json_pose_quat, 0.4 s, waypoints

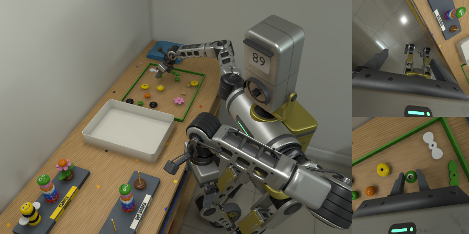R 185 -789 62, 31 -39 -87, -78 -62 0, 31. L 358 186 400, 0 0 -100, 0 -100 0, 110. Base. Camera 563 589 1069, -24 -69 -69, -95 33 1
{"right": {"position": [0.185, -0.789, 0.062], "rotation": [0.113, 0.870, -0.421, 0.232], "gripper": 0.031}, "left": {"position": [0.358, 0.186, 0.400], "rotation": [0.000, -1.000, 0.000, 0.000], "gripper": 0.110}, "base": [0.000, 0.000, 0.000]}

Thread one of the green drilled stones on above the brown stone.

{"right": {"position": [0.261, -0.723, 0.079], "rotation": [0.092, 0.905, -0.339, 0.241], "gripper": 0.023}}
